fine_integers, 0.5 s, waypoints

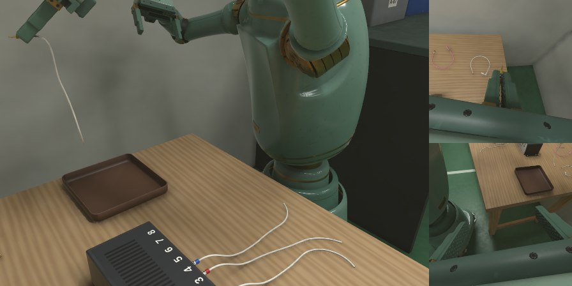R 420 -125 252, -7 77 -63, 90 33 29, 110. L 658 305 345, 73 15 -67, 19 -98 -1, 5. Camera 486 965 464, -18 -87 -46, -98 20 0
41987,-12546,25197,-12708,-20991,-9339,11000,65808,30471,34493,-27820,-2630,-12407,517

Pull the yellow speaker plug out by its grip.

41985,-12554,25197,-12720,-20986,-9345,11000,65794,30483,33960,-27825,-2615,-12410,6
